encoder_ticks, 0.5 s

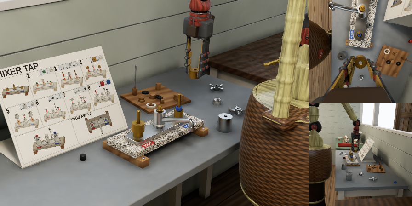R joints -12 -3 38 112 -1 33 -97, 435 85 207, 0 -1 -100, 94 34 0, 39. Torso joints 294. Base. Camera -808 1242 810, 72 -57 -40, -60 -80 4
1908,2010,2479,3324,2034,2425,946,39,294,0,0,2048

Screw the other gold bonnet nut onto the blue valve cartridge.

1762,2017,2489,3327,2050,2406,1074,30,294,0,0,2048
